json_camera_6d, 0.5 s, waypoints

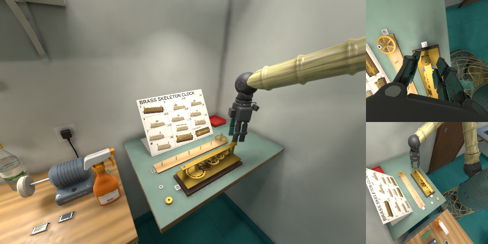R 244 59 654, 0 89 46, 3 46 -89, 40. Base. Camera 1351, 0 -89 -46
{"arm": {"position": [0.244, 0.059, 0.654], "rotation": [0.999, -0.015, 0.031, 0.034, 0.459, -0.888], "gripper": 0.040}, "base": [0.000, 0.000, 0.000]}

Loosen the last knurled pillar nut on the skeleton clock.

{"arm": {"position": [0.241, 0.083, 0.669], "rotation": [0.999, -0.019, 0.031, 0.037, 0.461, -0.887], "gripper": 0.035}, "base": [0.000, 0.000, 0.000]}
